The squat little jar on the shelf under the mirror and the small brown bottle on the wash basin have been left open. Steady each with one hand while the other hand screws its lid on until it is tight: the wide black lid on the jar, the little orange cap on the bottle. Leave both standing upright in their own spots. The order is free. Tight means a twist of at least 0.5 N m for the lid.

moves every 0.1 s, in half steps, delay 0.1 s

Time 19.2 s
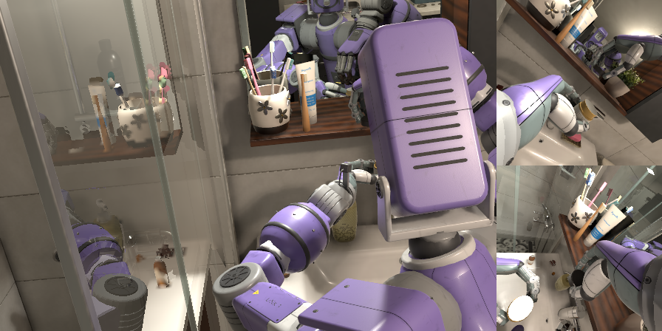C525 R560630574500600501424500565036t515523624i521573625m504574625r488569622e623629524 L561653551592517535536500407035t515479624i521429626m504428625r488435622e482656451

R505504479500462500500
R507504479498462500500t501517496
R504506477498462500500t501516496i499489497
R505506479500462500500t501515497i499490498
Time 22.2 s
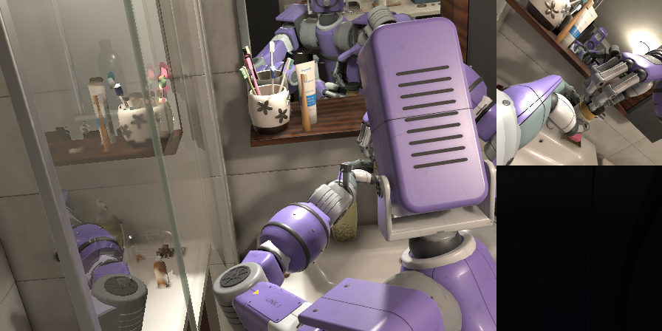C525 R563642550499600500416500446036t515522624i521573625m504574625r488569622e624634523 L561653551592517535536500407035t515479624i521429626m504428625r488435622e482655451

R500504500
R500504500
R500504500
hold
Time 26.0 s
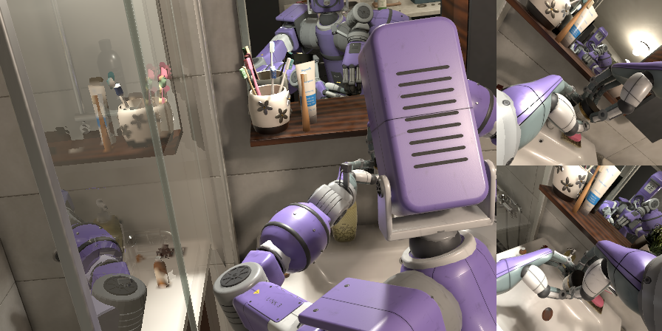C525 R561646551499600501480499598036t515522624i521572625m504573625r488569622e634633518 L561653551592517535536500407035t516478624i522429626m504428625r488435622e482655451

R498502502500550500500e468478517
R498502502498542498500e485448505 Le500502500
R500500502498540498500e491434497 Le500502500
R500500502500540500500e489434494
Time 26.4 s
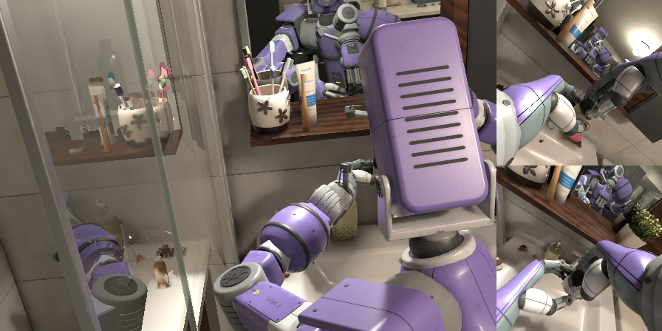C525 R561646551500600500517500599036t515522624i521572625m504574625r488569622e627628522 L561653551592517535536500407035t515478624i522429626m504428625r488435622e482655451

R500500502500538500500e487440494
R500500502498536500500e483446495
R500502502498524500500
hold
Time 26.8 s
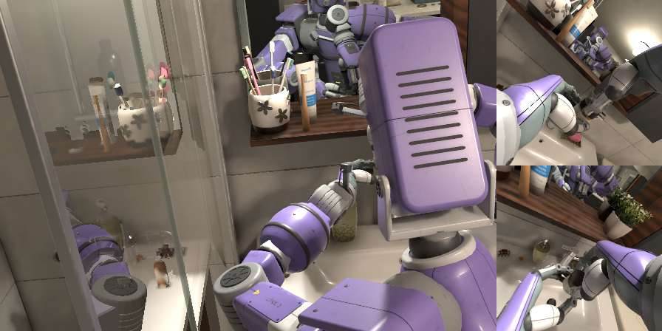C525 R561646552499600500540500592036t515522624i521572625m504574625r488569622e624616521 L561653551592517535536500407035t516478624i522429626m504428625r488435622e482655451

R500502500
hold
Rt502518496i499490498m501494498
Rt501508499i500496500m500498500
Rt500499500i500501500m500501500
Rt500499500i500501500r500501500
Rt500499500i500502500m500502500r500503500
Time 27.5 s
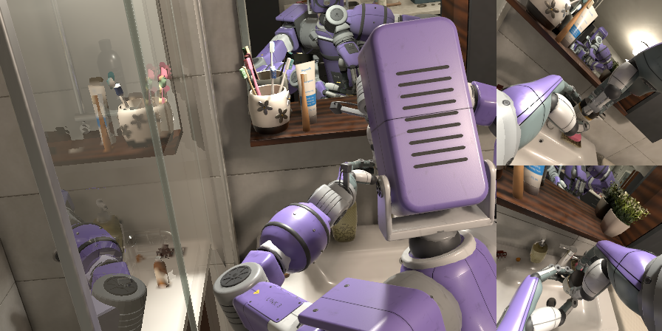C525 R561646552499600500544500590038t514521625i521573625m504574625r488569622e623615521 L561653551592517535536500407035t515478624i522429626m504428625r488435622e483655451

Rt500499500i500502500m500503500r500504500
Rt501496500i500505500m500505500r500506500
Rt501490499i500508500m500507500r500512500
Rt501492500m500505500
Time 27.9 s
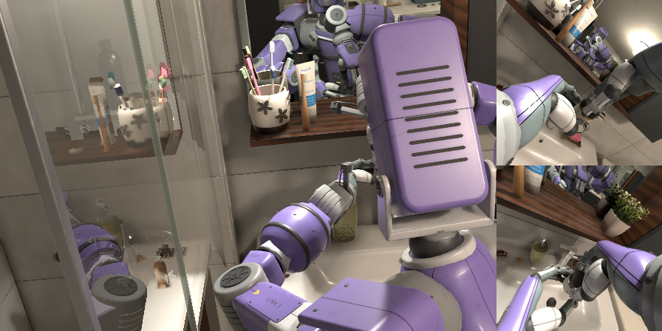C525 R561646552499600500544500590043t514518625i521575625m504577625r488573622e623615521 L561653551592517535536500407035t515479624i522429626m504428625r488435622e482656451

Rt500495500
Rt500499500
hold
Rt500501500
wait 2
R500500500500484500500
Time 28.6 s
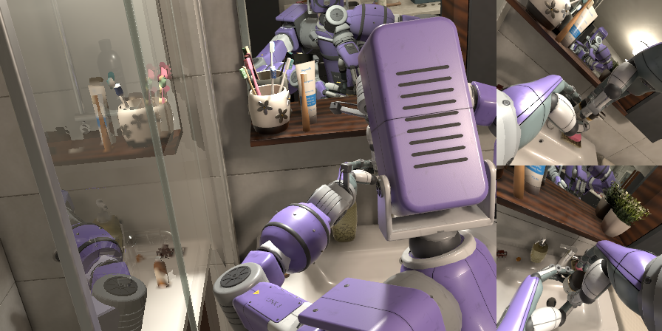C525 R561646552499600500544500590056t515511624i521582625m504582625r487583622e623615521 L561653551592517535536500407035t515479624i522429626m504428625r488435622e482656451

R500500498500464500500
R502500498500436500500
R501500496500414500500
R502500498500398500500
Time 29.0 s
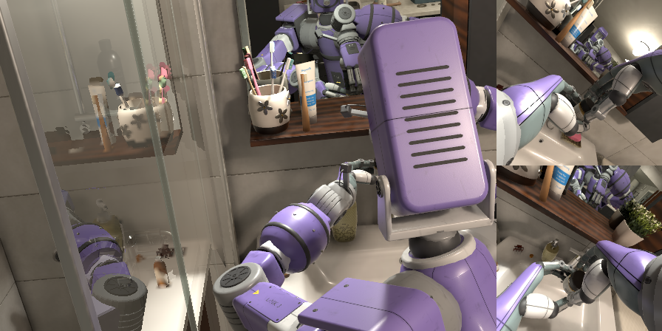C525 R561646551500600500512500599056t515511624i521582625m504582625r488583622e629618519 L561653551592517535536500407035t515479624i522429626m504428625r488435622e482656451

R502500498500392500500
R504500497500390502500
R504500497500388502500
R504502497500388502500
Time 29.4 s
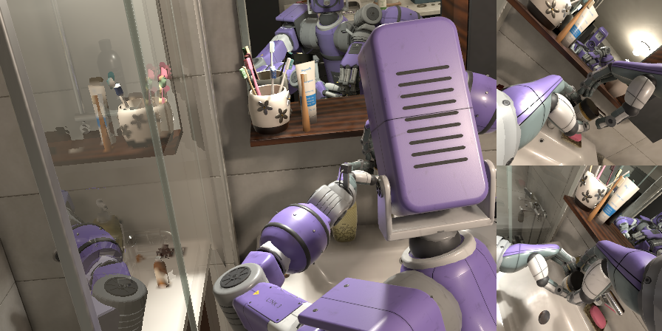C525 R561646551500600500440500580057t515511624i521585625m504582625r488583622e641628513 L561654551592517535536500407035t515479624i522429626m504428625r488435622e482656450

R504502497500388500500i500498500
R504502499500390500500
R502500502500398500500m501501501
R502500502500414502500
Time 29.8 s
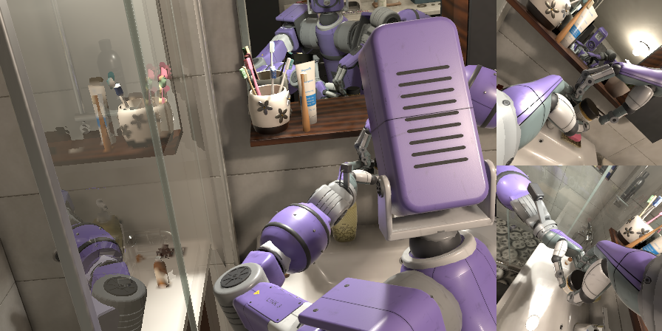C525 R562646550500600501401500513055t515511624i521582625m504582625r487583622e642630512 L561653551592517535536500407035t515479624i522429626m504428625r488435622e483656451

R500500500500432502500
R500502500500460500500
R500500500i500501500
hold
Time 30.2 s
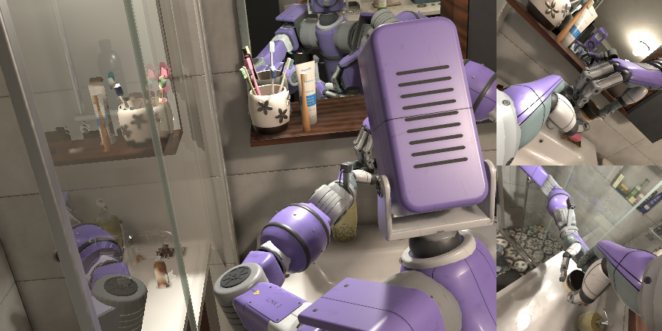C525 R562646551499600500404499472056t515511624i521582625m504583625r488583622e636627516 L561653551592517535536500407035t515479624i522429626m504428625r488435622e483656451

hold
hold
R500504502t500505500i500495500m500495500r500496500 Lt505463487i498525492m501515495
R500506502r500495500
Rt500505500i500495500m500495500r500495500
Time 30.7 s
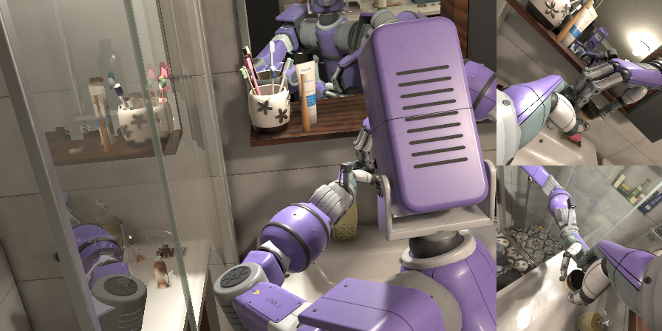C525 R563646551499600500404499472052t515513624i521580625m504580626r488581622e636627516 L561653551592517535536500407035t516479624i521429626m504428625r488435622e482656451

Rt500504500i500495500m500495500r500495500
Rt500504500i500495500m500495500r500495500
Rt500504500i500496500m500495500r500495500
Rt500504500i500496500m500495500r500494500
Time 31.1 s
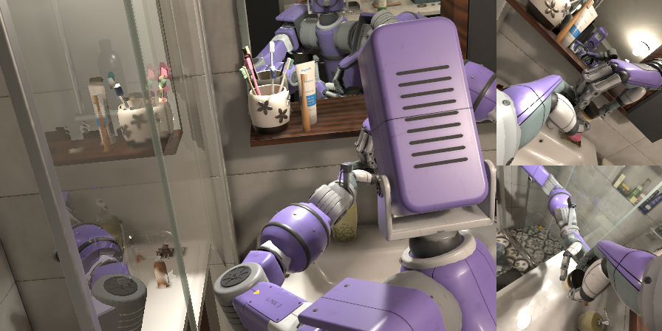C525 R563646551499600500404499472042t515518624i521575625m504575626r488577622e636627516 L561653551592517535536500407035t517479624i520429626m504429625r488435622e483655451

R500500502500504500500t500499500i500496500m500499500r500494500
R500500500500522500500t500507499m500497499r500495500 Lt502463486m501514495
R500500500500548500500t502523495i500489498m500494498r500497500
R500500500500576498500t504537488i499482495m500489496
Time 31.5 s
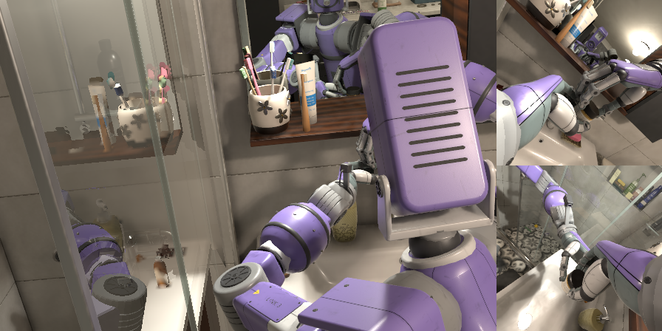C525 R562646551499600501402499478039t515518625i521572625m504573626r488570622e637627516 L561653551592517535536500407035t517479624i520429626m504428625r488435622e483656451

R500500500500596500500t504538486i499479494m500488496
R498500500500606500500t504538486i499476493m500485496r500498500
R498500500500612502500r500497500
R498500500500610502500
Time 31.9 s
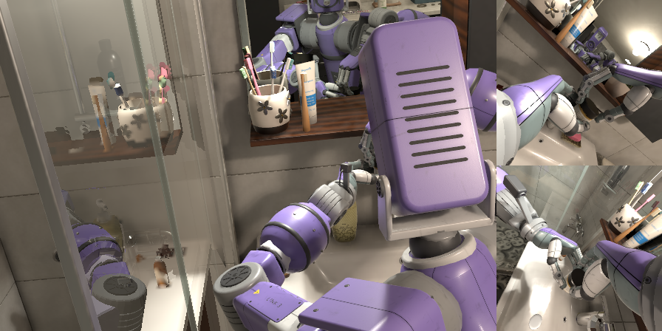C525 R562647551501600500409500540035t515522624i522572625m504572625r488568622e643631511 L561653551592517535536500407035t516479624i521429626m505428625r488435622e482655451

R498502500500606502500t505538485m501486495
R498500502500602500500e464472524
R498500502500596500500
R498500502500578500500e456466526
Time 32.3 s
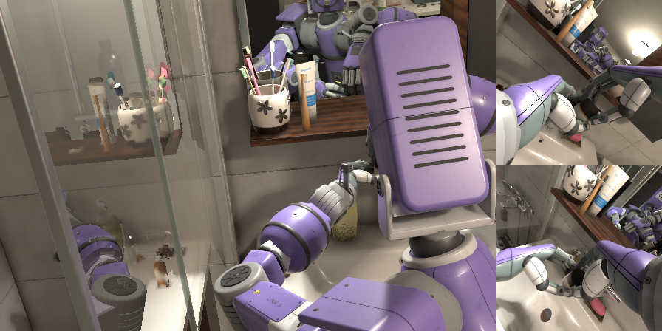C525 R562647551500600500462500592035t515522624i522572625m504572626r488566622e640628514 L561653551592517535536500407035t516478624i521429626m505428625r488435622e483655451

R498502502500560500500
R500498502500534500500
hold
Rt510538486m500485495
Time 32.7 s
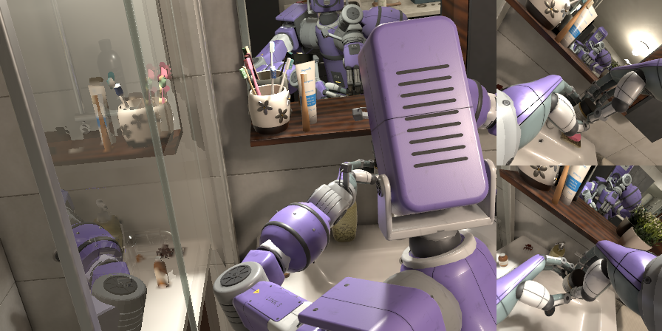C525 R562647551499600501505499600035t511522624i523571625m504573626r488566622e633623518 L561653551592517535535500406035t515478624i521428626m505428626r488435622e483655451

hold
R500502502500504498500
R500502502498520498500
R500500502498536498500t511538485
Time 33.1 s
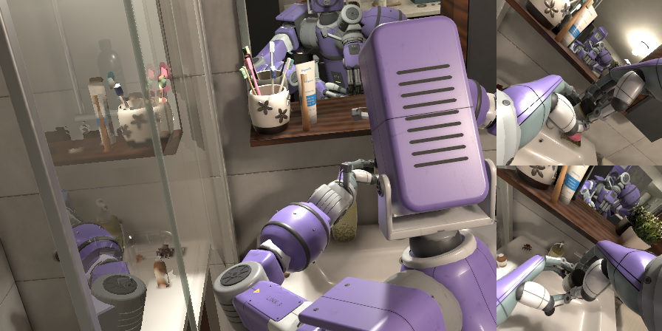C525 R562647551499600501507499600035t512522624i523571625m504572626r488566622e632623518 L561653551592517535535500406035t515478624i521428626m505427626r488435622e483655451

R500500502498544500500
R500500502500544500500e465476512
R500500502500530500500 Lt504465488i499526491m500516494
Rt515538485i497477492
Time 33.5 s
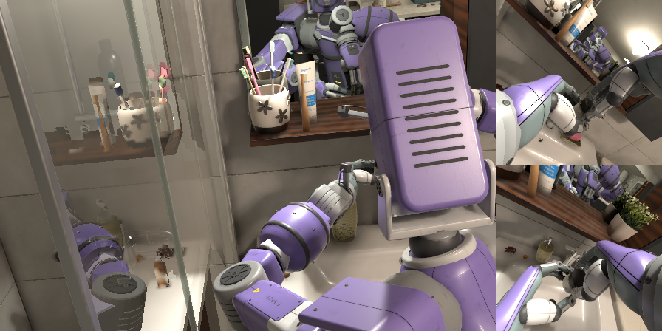C525 R562647551499600501534500594034t509522624i523570625m504573626r488566622e627620521 L561653551592517534535500406035t515477624i521428626m505426626r488435622e482655451

hold
Rt518539484m500484494
R502500500500506498500
R500500500500516498500e491474497
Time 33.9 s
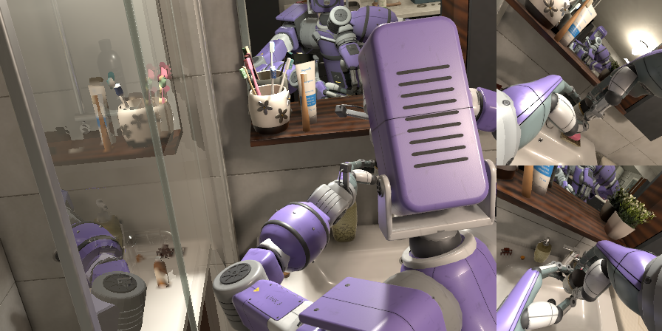C525 R562647551499600501536500593034t509522624i523570625m504572626r488566622e626619521 L561653550592517534534500406035t515477624i520428626m505426626r488435622e482654451

R500500500498524500500t518539484e485464496
R500498502500520500500
Rt519540484
hold
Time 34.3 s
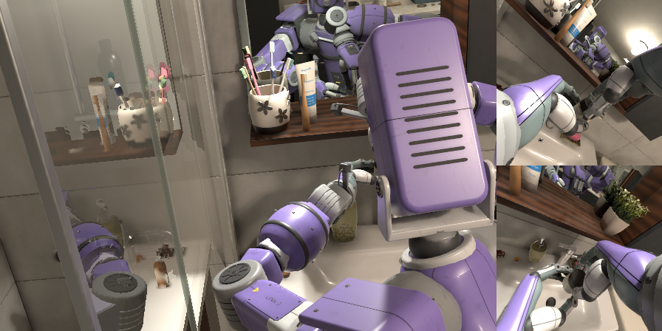C525 R562647551500600501546500589034t510522624i523570625m504572626r488566622e624614520 L561653550593517534534500406035t514477624i520427626m505426626r488435622e482654451

Rt520540483i496477492
R502500500 Lt504474492i500521494m500513495
Lt501491499i500507499m500505499
Lt500501500i500499500m500499500r500499500
